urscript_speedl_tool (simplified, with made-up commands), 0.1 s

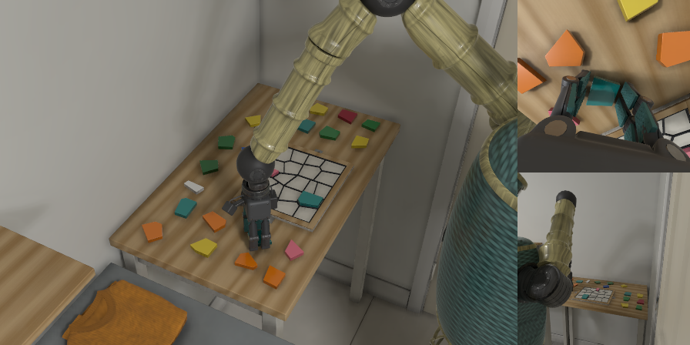R -14 1150 1073, 0 100 0, -21 0 98, 55. Base. Camera 1173, 0 66 75, 100 1 0

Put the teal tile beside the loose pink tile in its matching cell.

speedl(in_tool([0.000, 0.000, 0.000, 0.00, 0.00, 0.00]), a=5)
rq_move(159)
set_base([0.000, 0.000, 0.00])
